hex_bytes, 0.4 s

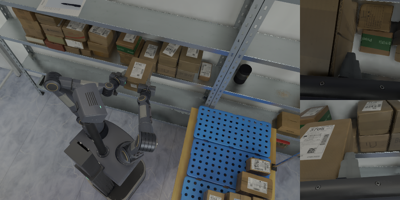R 20 1334 887, 13 34 93, 98 7 -17, 0. L -138 1332 954, 41 35 84, -91 6 42, 0. Base. Camera 2583, 2 87 49, 100 -2 0

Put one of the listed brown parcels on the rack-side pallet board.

8008018208007F5803FF380080B81D80080B7FFFD5814808800
